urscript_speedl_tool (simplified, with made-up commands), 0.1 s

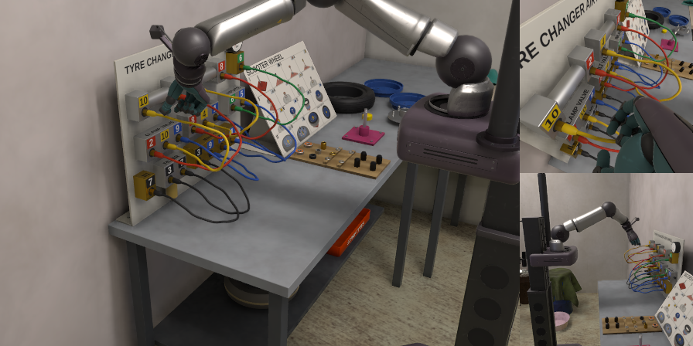R -204 491 1285, -53 84 8, 46 21 87, 11, tips 17 28 106, 17 66 107, 7 43 74, -10 40 66, -21 39 60. Base. Camera 1616, 0 45 89, 100 -1 0

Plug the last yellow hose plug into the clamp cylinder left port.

speedl(in_tool([-0.188, 0.021, -0.077, 0.01, 0.53, 0.04]), a=5)
rq_move(224)
set_thumb([0.000, 0.000, 0.000])
set_index([0.000, 0.000, 0.000])
set_middle([0.000, 0.000, 0.000])
set_ring([0.000, 0.000, 0.000])
set_little([0.000, 0.000, 0.000])
set_base([0.000, 0.000, 0.00])
